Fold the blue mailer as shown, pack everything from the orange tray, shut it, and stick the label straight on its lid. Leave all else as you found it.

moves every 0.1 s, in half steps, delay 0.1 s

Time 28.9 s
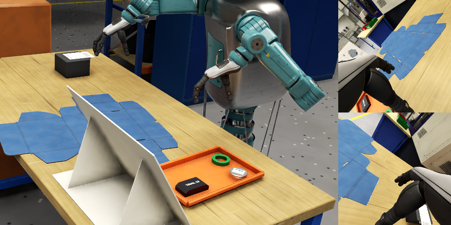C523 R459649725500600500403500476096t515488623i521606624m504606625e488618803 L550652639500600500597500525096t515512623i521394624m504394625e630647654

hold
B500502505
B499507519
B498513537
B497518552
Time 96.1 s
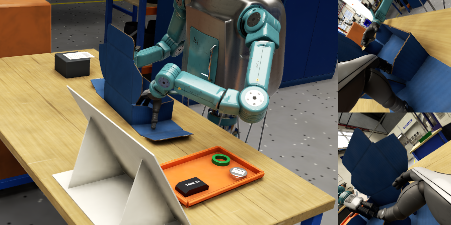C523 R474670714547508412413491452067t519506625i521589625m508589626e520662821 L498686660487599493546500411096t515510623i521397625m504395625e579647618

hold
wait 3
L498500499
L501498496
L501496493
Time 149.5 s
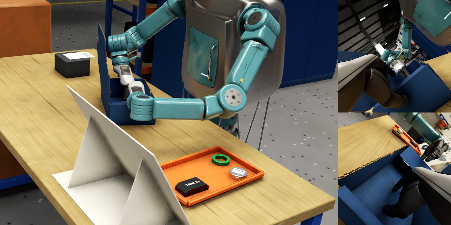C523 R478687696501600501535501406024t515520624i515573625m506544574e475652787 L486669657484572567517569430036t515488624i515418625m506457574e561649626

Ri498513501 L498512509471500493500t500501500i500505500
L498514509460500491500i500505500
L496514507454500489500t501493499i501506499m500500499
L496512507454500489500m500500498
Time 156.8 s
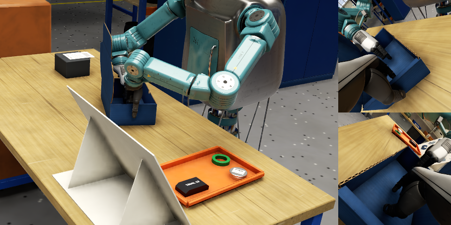C523 R478687696501600500535500406023t515521624i515573625m506543574e475652786 L486679657501600492523492403020t515478624i515429625m506456567e555638620

Ri500503501 Lm500499506
Lm500500504
hold
R498500499500500500500i499504501 L498502499
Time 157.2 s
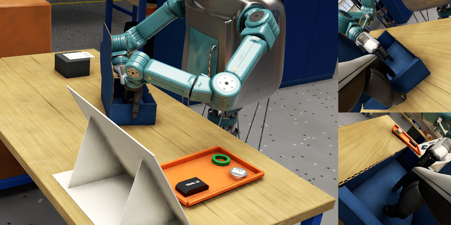C523 R478687696501600501535500406023t515520624i515573625m506543574e475652786 L486678657501600496523496403025t515481624i515426625m506456577e556639620

L498502499
Lm500501500
Ri500499499 Lm500501499
Lm500501498
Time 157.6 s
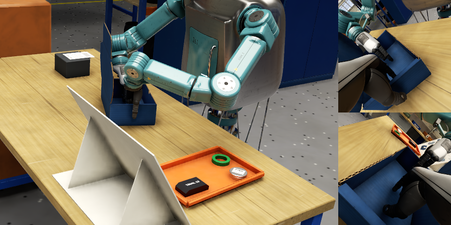C523 R478686696501600500535500406025t515520624i515576626m506544574e475652787 L486678657501600496523496403025t515481624i515426625m506457578e556639620

R500504500i500498499 L499498502
R500508503504500501500i500499500 L500486503504500501500m500500498
R499514507507500504500 L500472503507500504500
R499514507 L499466502
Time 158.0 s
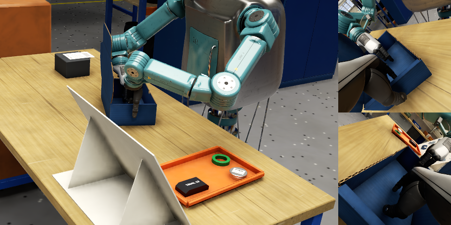C523 R478687696500600501535501406025t515519624i515575625m506544574e475652786 L486677657501600497523497403024t515481624i515426625m506457576e556638619

R499512507 L499460502m500499499
R500502506 L499448502503500500500
R499486504i501498500 L502440491503496500500
R499458502i501497500 L509454463506486502500
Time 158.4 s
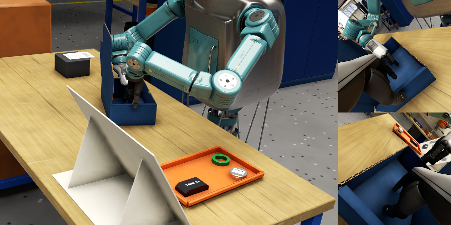C523 R478686697499600502535503406025t515519624i515576625m506544574e475652786 L486668658500600500523500403025t515481624i515426625m506456574e555636618

R500432500i500499500 L516474434512478505500
R501424498 L520486419514472505500
R500424500 L520486419514472505500
R496430510500504500500 L517490438513478503500
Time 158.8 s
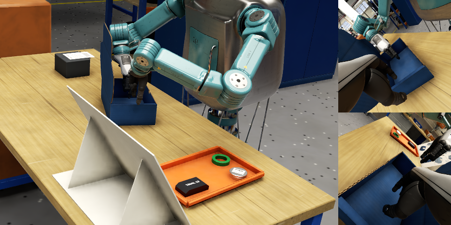C523 R478675697499600503535504406024t515519624i515574625m506544574e471648784 L489661647496600506537507407025t515481624i515426625m506456574e563634613

R492440525497508500500 L511492457509484502500
R485462553493514499500 L504498480
R477482581490522496500 L501500493
R472494598487526497500 L499502502500500500500
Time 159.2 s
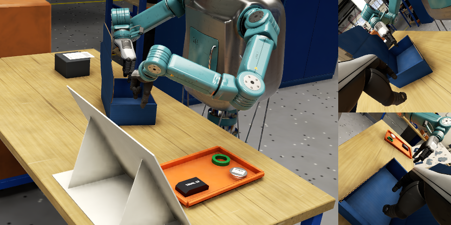C523 R476662702499600501529501404024t515519624i515574625m506544574e468644788 L491659637493599512547514413025t515481624i515426625m506456574e571633610

R471496602489528498500
R473492604489530498500
R472490598489528498500
R478492577490520499500
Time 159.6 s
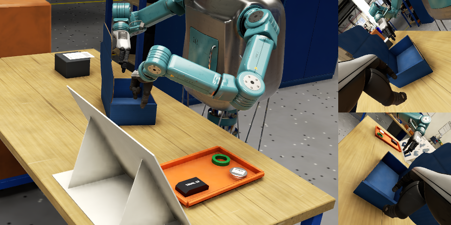C523 R471660723500600492509492401024t515519624i515574625m506544574e476639816 L491659637493599512547514413025t515481624i515426625m506456574e571633610

R486494549493514499500 L500500500
R493498523
hold
hold
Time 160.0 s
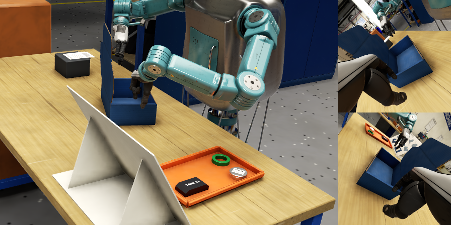C523 R467659734499599486498486401024t515519624i515574625m506544574e483629832 L491659637493599512547514413025t515481624i515426625m506456574e570633610

hold
hold
R499500504 B500500502
R499500510500502500500 B500500506
R498500517500506500500 B500501510
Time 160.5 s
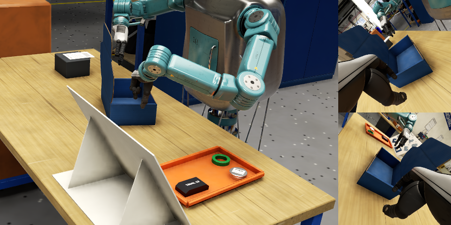C523 R467659734500599486498486401024t515519624i515574625m506544574e483629832 L491659637493599512548514413025t515481624i515426625m506456574e571633610

R498500523500508500500 B499501514
R497500527500508500500 B499501517
R498500528500506500500e515456531 B499500518
R499500527500506500500e515454528 B499500517
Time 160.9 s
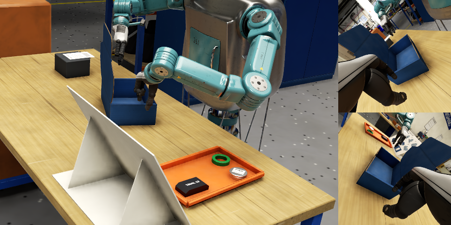C523 R467659734499599486497486401024t515519624i515574625m506544574e482623834 L496659633493599512551514415025t515481624i515426625m506456574e576633610

R499502521e509454520 B499501513
R500500514501504499500 B500501509
hold
hold
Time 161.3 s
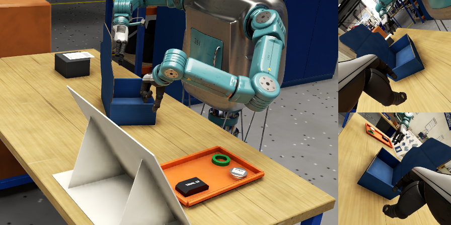C523 R467659734500599487498487401024t515519624i515574625m506544574e480613834 L501659630492599512555514417025t515481624i515426625m506456574e582633610

hold
hold
hold
hold
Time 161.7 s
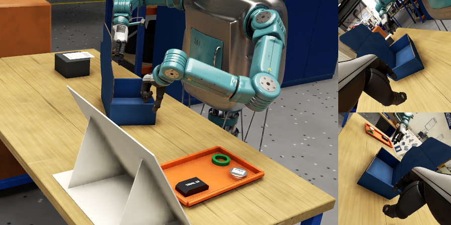C523 R467659734500599487498487401024t515519624i515574625m506544574e480613835 L500659630492599512554514417025t515481624i515426625m506456574e582633610

L512504478497498503500t500503500i500497500
L525508451493496504500t500507500i500493500
L543514420489494508500
L553518399486494511500
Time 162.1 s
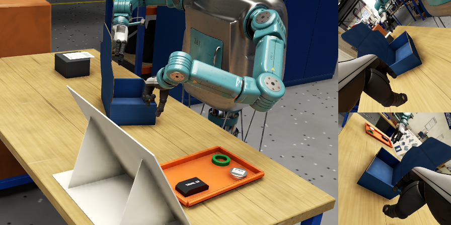C523 R467659734500599487498487401024t515519624i515574625m506544574e480613834 L504660623490599508556513418032t515485624i515421625m506456574e585633609

L559520388483492511500
L559520385483492511500
L557522387483492511500
L557522387483492511500
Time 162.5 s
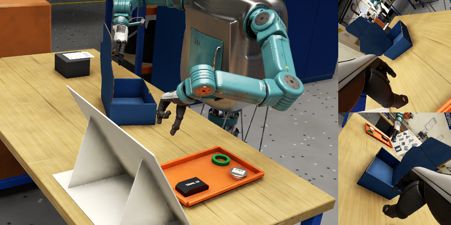C523 R467659734500599487498487401024t515519624i515574625m506544574e480613835 L515664600481598496559508420035t515488624i515419625m506456574e598630608

L557520387481492510500
L557520387481492510500
L557522387483492511500e517484497
L556522391483492511500
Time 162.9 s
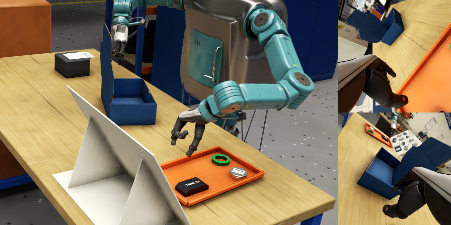C523 R467659734500599487498487401024t515519624i515574625m506544574e480613835 L527668576474595483563503423035t515488624i515419625m506456574e605627607

L547516410484494510500
L532512436489496505500
L516506465
hold
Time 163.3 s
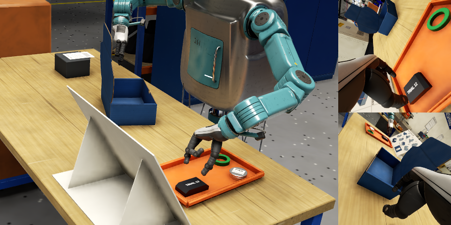C523 R467659734500599487498487401024t515519624i515574625m506544574e480613834 L536671558469592474566501425035t515488624i515419625m506456574e605626607

hold
hold
hold
hold
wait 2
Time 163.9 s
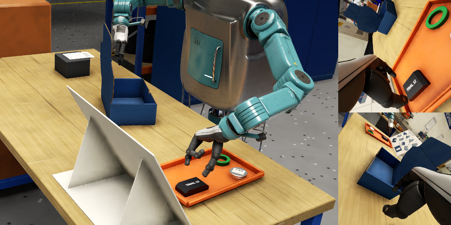C523 R467659734500599487498487401024t515519624i515574625m506544574e480613834 L536671558470592473566500425035t515488624i515419625m506456574e604626606

L499512501
L499528501
L497546503
L496552501499500501500
L497548500
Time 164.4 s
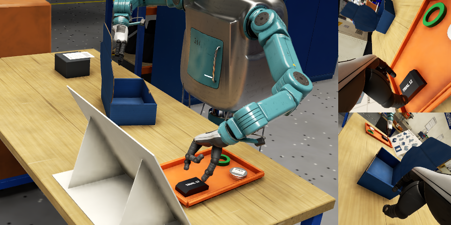C523 R467659734500599487498487401024t515519624i515574625m506544574e480613834 L536677558470592473566500425035t515488624i515419625m506456574e603628607

L500538500
L500526500
L500516500
L500508500
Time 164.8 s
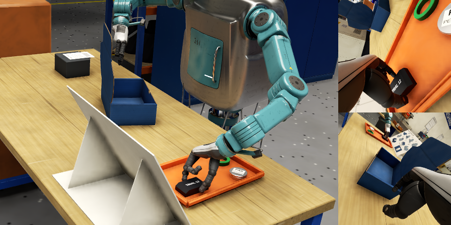C523 R467659734500599487498487401024t515519624i515574625m506544574e480613834 L535685558469591473566500425035t515488624i515419625m506456574e601631608

hold
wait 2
Lt500493500i500506500
Lt500488500i500511500
Lt500488500i500512500
